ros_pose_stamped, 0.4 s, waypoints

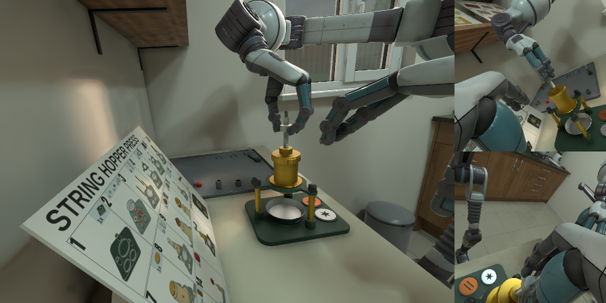R 595 -29 251, 1 -1 -100, -67 74 -1, 21, tips 21 37 154, 34 77 155, 9 79 155. L 536 192 235, 26 -36 -90, -51 73 -45, 119, tips 21 14 152, 30 -130 154, 6 -130 154. Base. Camera 742 435 344, -1 -95 -30, -100 4 -7
right_pose: {position: {x: 0.5954, y: -0.0294, z: 0.2511}, orientation: {x: -0.358, y: 0.934, z: -0.006, w: 0.002}}
right_gripper: {position: 0.0208}
right_thumb: {thumb_x: 0.0213, thumb_y: 0.0368, thumb_z: 0.1540}
right_index: {index_x: 0.0341, index_y: 0.0775, index_z: 0.1554}
right_middle: {middle_x: 0.0088, middle_y: 0.0786, middle_z: 0.1547}
left_pose: {position: {x: 0.5356, y: 0.1919, z: 0.2347}, orientation: {x: -0.293, y: 0.928, z: -0.218, w: 0.070}}
left_gripper: {position: 0.1190}
left_thumb: {thumb_x: 0.0214, thumb_y: 0.0136, thumb_z: 0.1519}
left_index: {index_x: 0.0299, index_y: -0.1297, index_z: 0.1536}
left_middle: {middle_x: 0.0058, middle_y: -0.1303, middle_z: 0.1544}
base: {forward: 0.0000, left: 0.0000, turn_left: 0.000}

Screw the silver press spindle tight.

right_pose: {position: {x: 0.5953, y: -0.0294, z: 0.2510}, orientation: {x: -0.349, y: 0.937, z: -0.006, w: 0.002}}
right_gripper: {position: 0.0024}
right_thumb: {thumb_x: 0.0243, thumb_y: 0.0683, thumb_z: 0.1418}
right_index: {index_x: 0.0312, index_y: 0.0619, index_z: 0.1499}
right_middle: {middle_x: 0.0083, middle_y: 0.0646, middle_z: 0.1485}
left_pose: {position: {x: 0.5355, y: 0.1918, z: 0.2348}, orientation: {x: -0.293, y: 0.928, z: -0.218, w: 0.070}}
left_thumb: {thumb_x: 0.0213, thumb_y: 0.0135, thumb_z: 0.1519}
left_index: {index_x: 0.0300, index_y: -0.1296, index_z: 0.1536}
left_middle: {middle_x: 0.0058, middle_y: -0.1301, middle_z: 0.1545}
base: {forward: 0.0001, left: 0.0001, turn_left: 0.000}
